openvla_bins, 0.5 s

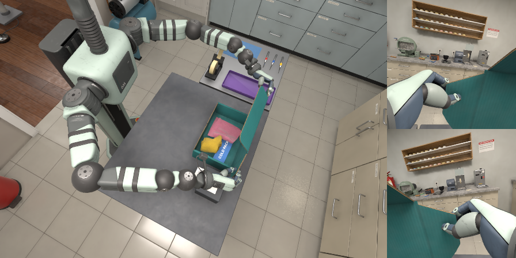R 160 156 721, 63 -31 71, 73 55 -41, 0, tips 13 32 104, 19 43 105, 4 43 104, -11 42 103. L 327 -155 889, -5 100 3, -99 -6 16, 0, tips 13 -33 104, 17 -44 105, 3 -44 105, -11 -43 103. Base. Camera 929, 5 -44 -89

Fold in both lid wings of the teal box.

105 98 142 151 145 218 1 128 128 128 128 128 128 128 128 128 128 128 128 88 129 125 133 58 67 0 128 128 128 128 128 128 128 128 128 128 128 128 128 128 128
